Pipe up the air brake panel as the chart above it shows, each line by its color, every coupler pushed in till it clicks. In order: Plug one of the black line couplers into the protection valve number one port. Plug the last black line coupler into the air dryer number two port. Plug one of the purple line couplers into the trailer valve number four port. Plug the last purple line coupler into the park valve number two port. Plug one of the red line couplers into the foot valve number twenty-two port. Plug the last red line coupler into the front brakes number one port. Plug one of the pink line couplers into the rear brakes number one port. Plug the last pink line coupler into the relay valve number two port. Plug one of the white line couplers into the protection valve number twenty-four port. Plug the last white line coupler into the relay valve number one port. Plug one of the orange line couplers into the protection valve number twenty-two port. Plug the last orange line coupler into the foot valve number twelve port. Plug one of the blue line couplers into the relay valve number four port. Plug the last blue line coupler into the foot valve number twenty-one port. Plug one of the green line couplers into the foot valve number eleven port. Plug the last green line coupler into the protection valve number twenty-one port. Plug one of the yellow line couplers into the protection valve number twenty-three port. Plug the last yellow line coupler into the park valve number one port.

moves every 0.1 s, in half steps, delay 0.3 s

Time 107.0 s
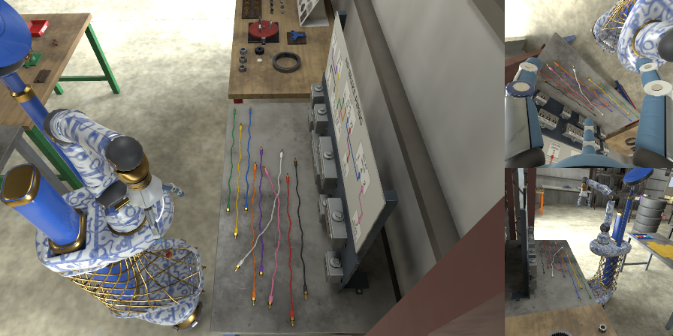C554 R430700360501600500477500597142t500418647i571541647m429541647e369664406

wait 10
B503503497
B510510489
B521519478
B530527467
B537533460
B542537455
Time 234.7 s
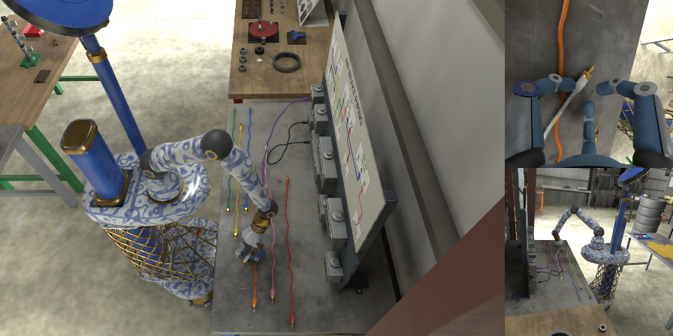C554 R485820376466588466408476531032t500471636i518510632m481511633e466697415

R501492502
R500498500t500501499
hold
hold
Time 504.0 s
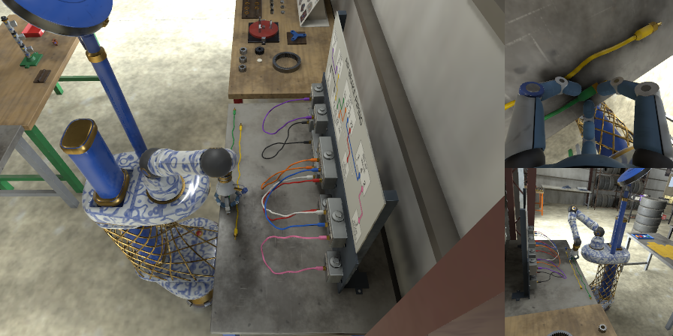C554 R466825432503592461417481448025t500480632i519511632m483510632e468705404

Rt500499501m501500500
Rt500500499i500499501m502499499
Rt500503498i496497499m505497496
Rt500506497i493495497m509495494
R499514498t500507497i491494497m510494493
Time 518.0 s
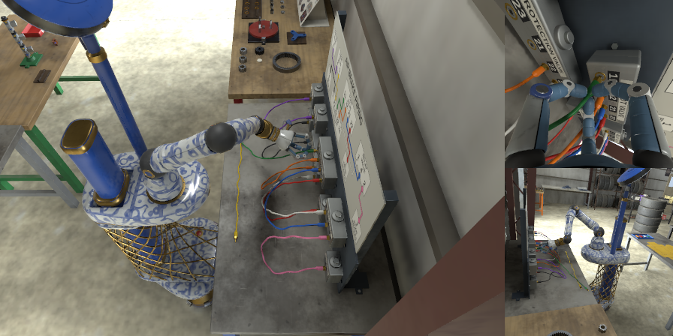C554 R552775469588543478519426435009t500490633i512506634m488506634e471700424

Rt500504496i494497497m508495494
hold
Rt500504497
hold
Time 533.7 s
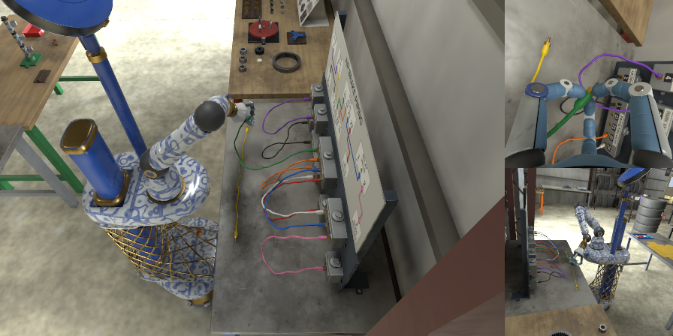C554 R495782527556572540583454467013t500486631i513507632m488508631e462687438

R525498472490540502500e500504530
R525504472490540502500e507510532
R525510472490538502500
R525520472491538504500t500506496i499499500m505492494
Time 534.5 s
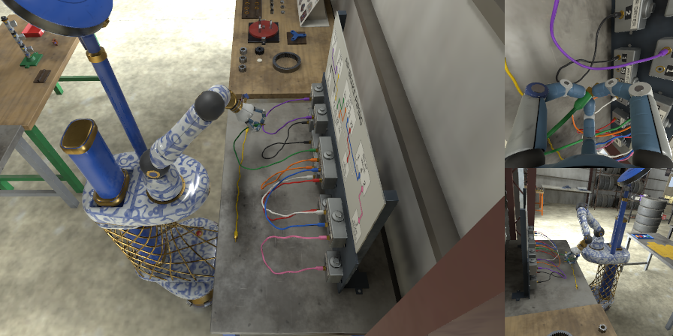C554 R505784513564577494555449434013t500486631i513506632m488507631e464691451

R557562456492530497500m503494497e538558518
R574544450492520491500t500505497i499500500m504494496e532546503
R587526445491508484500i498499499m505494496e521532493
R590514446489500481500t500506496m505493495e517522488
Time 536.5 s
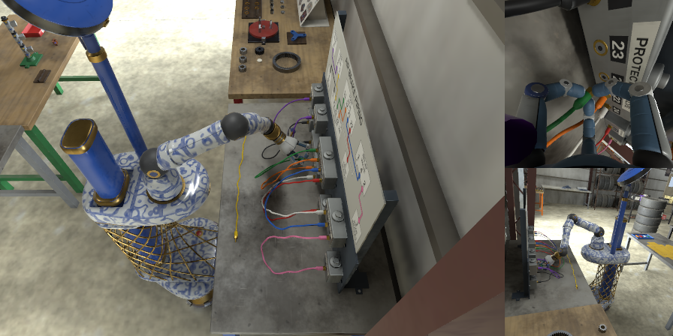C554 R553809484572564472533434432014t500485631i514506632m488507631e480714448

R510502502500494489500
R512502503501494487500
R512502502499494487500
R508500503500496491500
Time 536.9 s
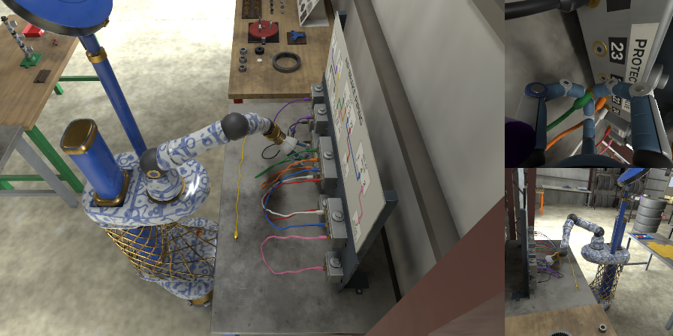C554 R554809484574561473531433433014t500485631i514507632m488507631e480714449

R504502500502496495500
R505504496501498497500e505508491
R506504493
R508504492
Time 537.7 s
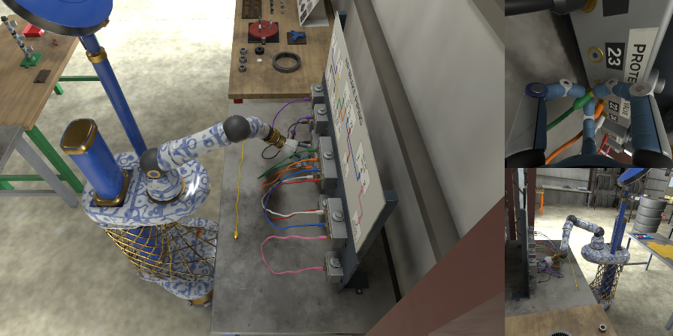C554 R558810484580555477528430434014t500485631i514507631m488507631e481717448

R507490501499498494500m506494496
R505488502500496489500
Ri501500500
R504494500500500496500i501501501
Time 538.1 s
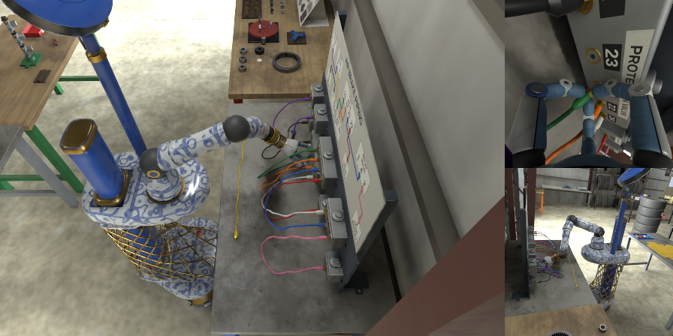C554 R558808484582552477527429435012t500485631i512505631m487506631e481717449

Ri497500498m507495496
R502496499500500500500
Rt500505497i495499496m507496496
hold
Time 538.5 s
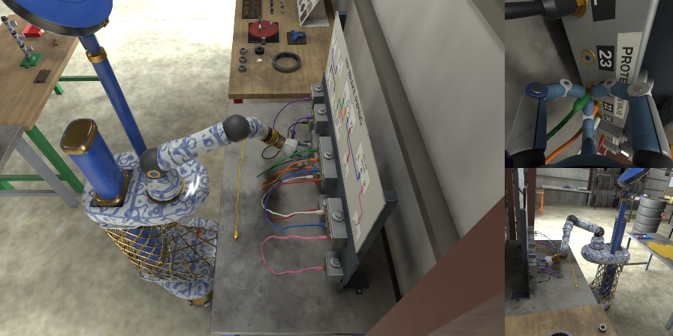C554 R559808484584549478525428435012t500485631i512505631m487506631e481717449

Ri500500501m507495495
hold
hold
R504498498499498494500t500507496i499498499m508495494
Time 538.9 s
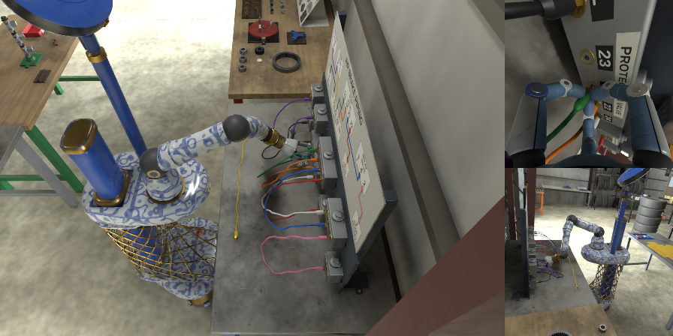C554 R559807484584549478525428435010t500485631i508505628m487507631e481717449

R504498498501496487500t500509494i495496496m511493491
R506498499500496489500
R509498500500498496500m512493491
R509498500
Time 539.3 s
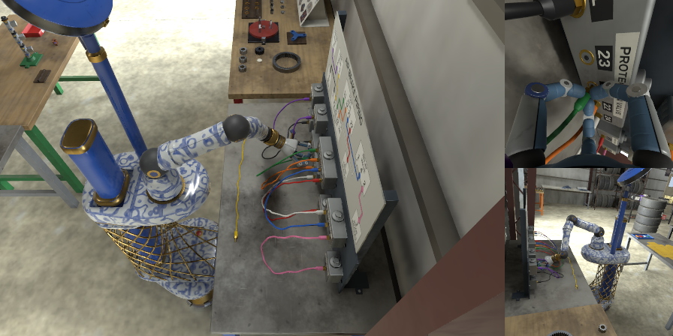C554 R559807484586547479524427436011t500485631i509505629m487507631e481717449

R509498500
hold
hold
hold
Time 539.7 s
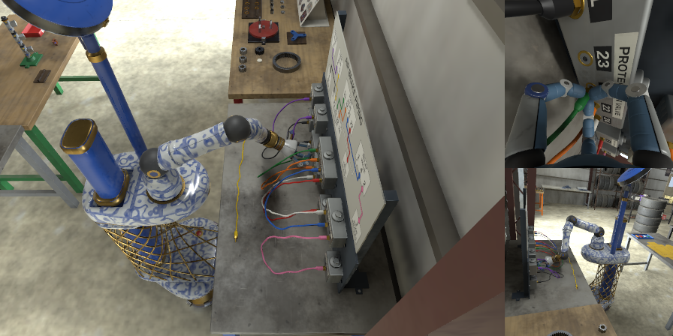C554 R560807484588544480522427436010t500485631i508504628m487507631e482718449

R488502498t500507496i498498499m509496494
R474506500t500502499i499499500m503499499
R463508501t500499500i500501500m499499500
R463506501t500498500i501501500m498498500
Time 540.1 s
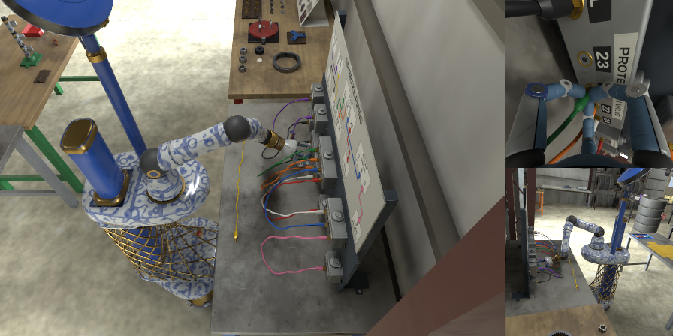C554 R559807484588544480522427436010t500486631i509504629m487507631e482718449

R478504501t500497500i502501500m497499499
Ri502501500m497500499
Rt500498500i504502500m498501500
Rt500502502i501501504m502500502
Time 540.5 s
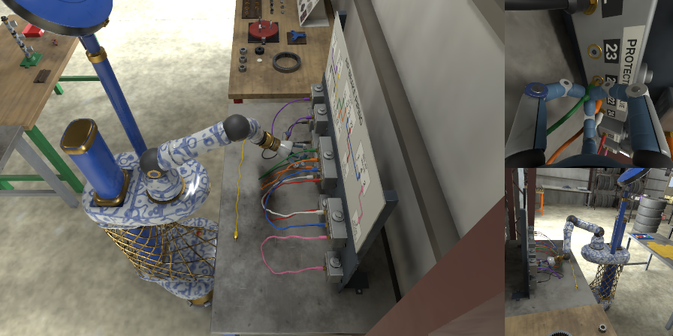C554 R553809485588544481522427436012t500484631i509505629m486507632e481717450

Rt500504502i499500504
Rt500505501m504499501
Rt500505500i501501501m505497500
Rt500505500i502501500m505497500
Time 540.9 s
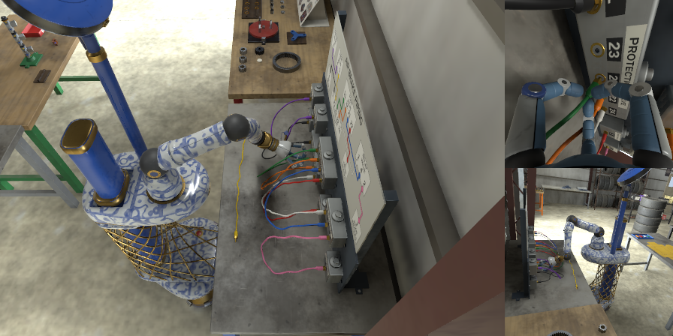C554 R553809485588544480522427436015t500484632i512506631m485508633e481717450

Rt500505500m501499500
Rt500504497i493496496m506496495
Rt500512490i482490486m517489485
Rt500519483i475486476m525484473
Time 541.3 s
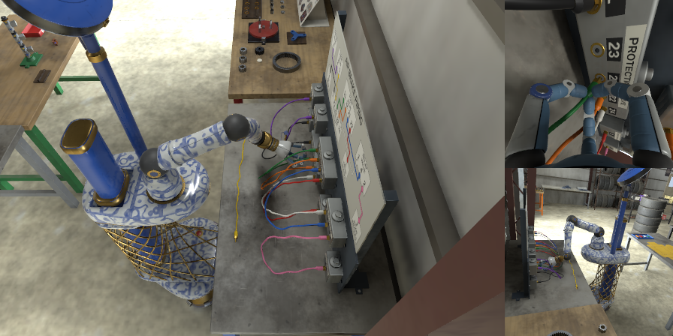C554 R553809485588544480522427436010t500490634i513507633m489507634e481717450

Rt500521481i473485473m528483470
Ri475485475
Rt500520482i481488482m526484472
hold
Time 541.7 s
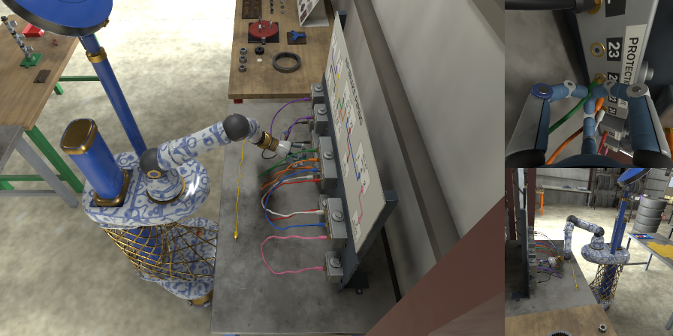C554 R553809485588544480522427436001t500491632i504503626m491506632e481717450

hold
R504498500t500521481m527484471
R507496501
R509496500
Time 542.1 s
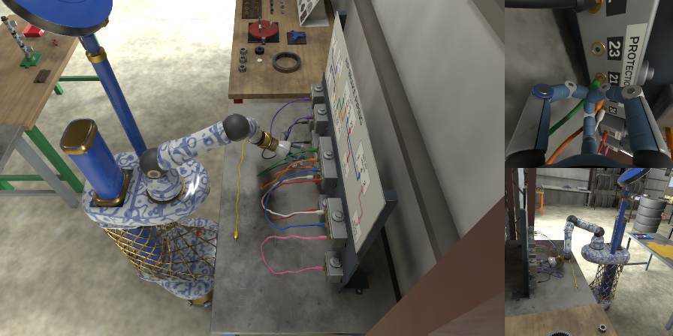C554 R553809485588544480522427436000t500491633i503503627m491506633e481717450

R511494500i480488481
R517494499
R522496499
R523498499
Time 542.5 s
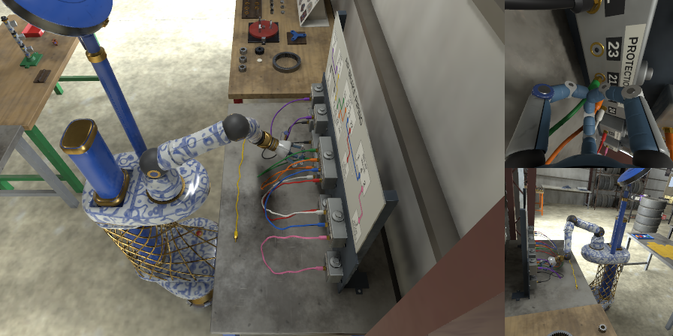C554 R553808485588544480522427436000t500491633i503503627m491506633e481717450

R526498500
R524498500
R529498501
hold
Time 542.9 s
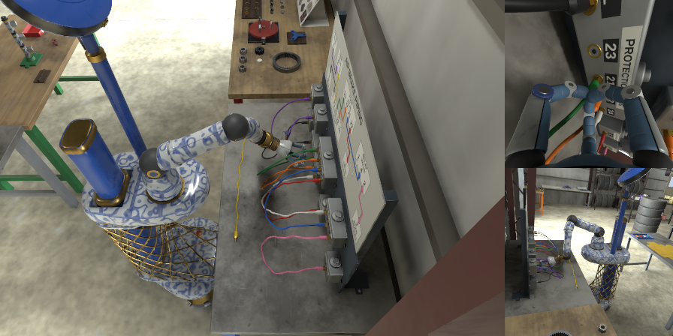C554 R554808485587544480522427436000t500491633i503503627m490506633e481717450

R526500500
R515500500
R506500499
R504500500
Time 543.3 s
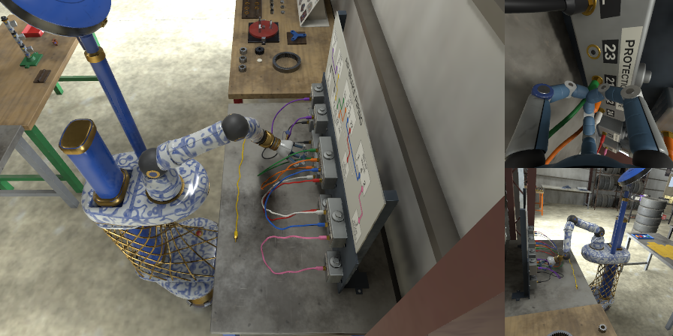C554 R555808485587544480523427436001t500491633i502503627m490506633e481717450

R506500499
hold
Rt500522481i481488480m528484470
hold
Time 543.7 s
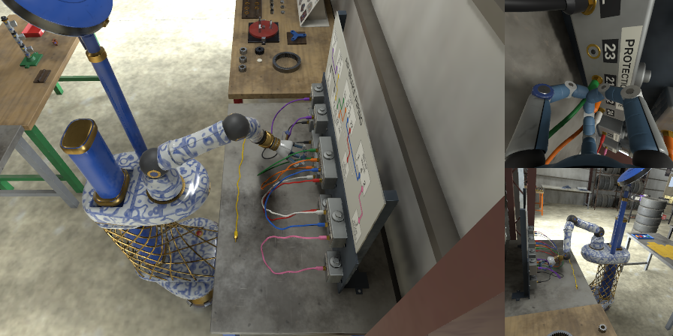C554 R554808484588544480522427436000t500491633i503503628m490506633e481716450

Rt500514487i488492488m521488479
Rt500500495i503500499m505497492
Rt500489500i514507505m493504499
Rt500488501i516509506m491506500
Rt500489501i518510507m490506501
Rt500496500i509505503m495503501
Ri502501501
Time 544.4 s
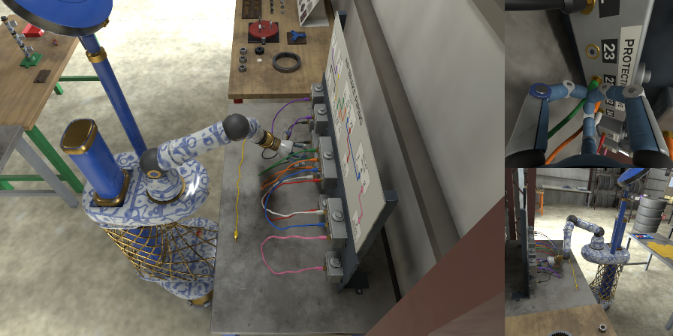C554 R555808484588544480522427436010t500485632i508505628m488507631e481717450

R496498502t500501500i498499500m500499500
R484492503e498494494
R469482505
R459470507
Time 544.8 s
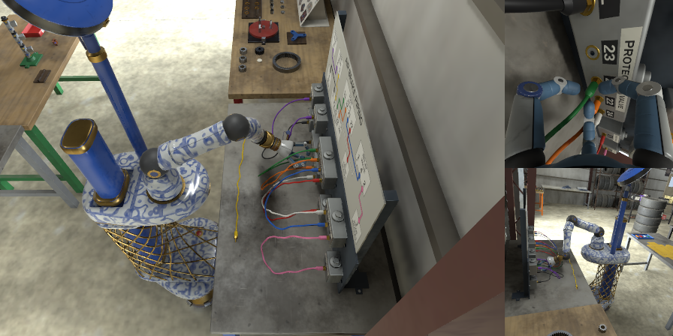C554 R555808485588544480522427436029t500478632i520512633m481511633e481717450

R448460512
R436452513503502503500
R423446514508500508500
R412448514512500512500e462434482
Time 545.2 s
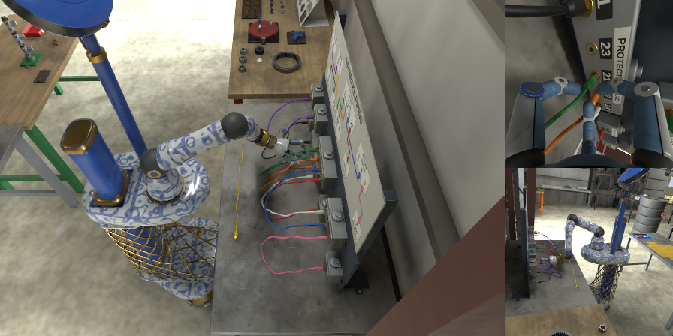C554 R548803486588544481522427436027t500478632i519511633m481510632e478711450

R406456515514500518500e458436474
R414464513514488518500
R428472514512472517500
R451486513508456514500
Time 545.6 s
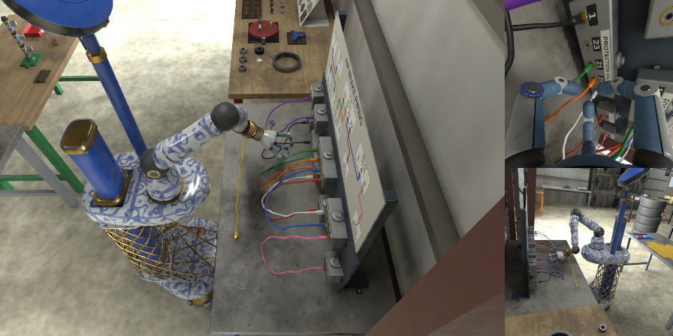C554 R531793490585551485527433431027t500478632i518511633m481510632e470697447

R470500517505446511500
R475514533502442514500e487488445
R469522548500442520500e500500454
R461528565500444524500e505506476
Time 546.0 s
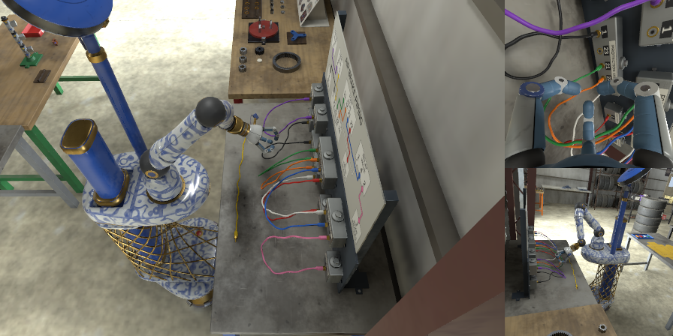C554 R517788494580560508550442436027t500479632i518511633m481510632e461687437

R455534576499448527500e509510500
R452536584494450527500e508508529
R452536584490450526500e503502557
R452538584485452526500
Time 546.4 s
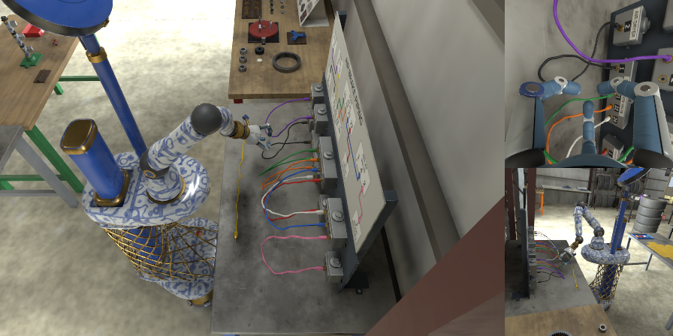C554 R509794506561570537579451462027t500479632i518511633m481510632e462688433

R452538584484454522500
R453532582484456518500
R457526576483460516500
R462526569483468512500
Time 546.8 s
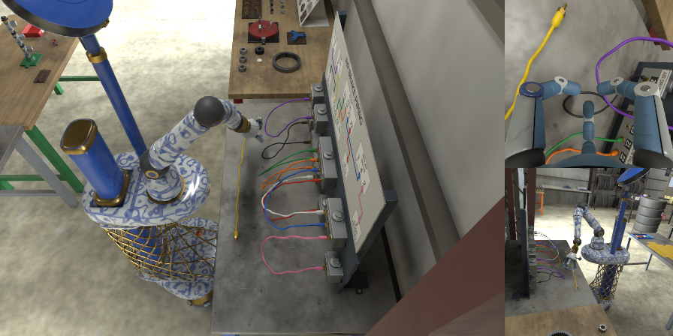C554 R497804527528584547595468501027t500479632i518511633m481510632e460687452

R464532562482476508500
R474538542485486505500
R486538519
R497528503
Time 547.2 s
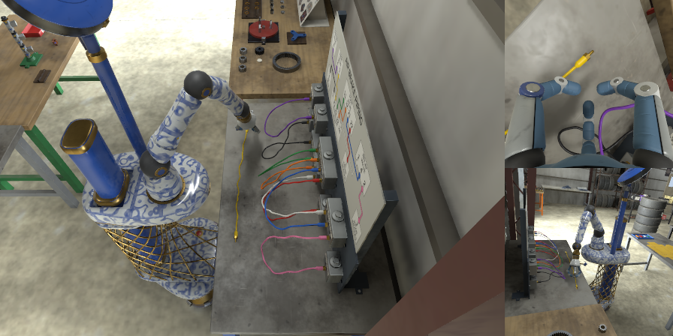C554 R489809541510590543594477526027t500479632i518511633m481510632e448690480

R500512500
hold
hold
R502502499500498500500
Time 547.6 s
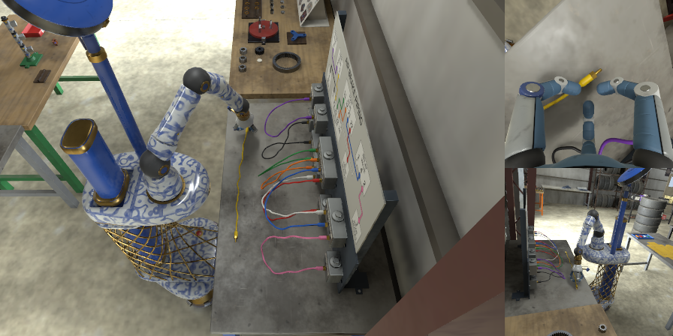C554 R487816545507592538593480531027t500479632i518511633m481510632e448694485

R501514506500494500500
R499526513501490502500
R498536516501486502500
R499538518500486500500
